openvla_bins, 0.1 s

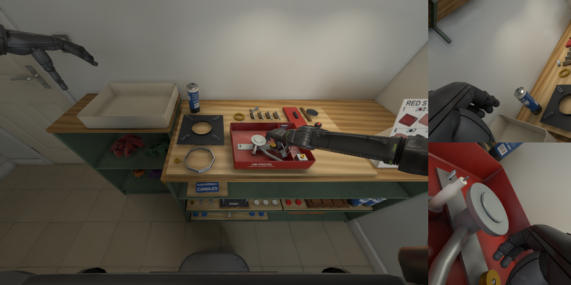R 278 6 682, 14 48 87, -50 -72 48, 38, tips 13 16 104, 20 67 106, 6 66 105, -8 34 54, -18 33 49. L -361 -183 380, 16 44 88, -50 81 -31, 81, tips 13 10 103, 18 -89 104, 3 -90 105, -11 -90 102, -24 -88 86. Base. Head 0 48. Camera 567, 0 -67 -74

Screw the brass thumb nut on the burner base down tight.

129 129 128 123 126 120 118 127 124 129 129 131 128 128 131 129 128 128 129 128 128 129 128 128 128 128 128 128 255 128 128 128 128 128 128 128 128 128 128 128 128 128 128 128 128 128 128 128 128
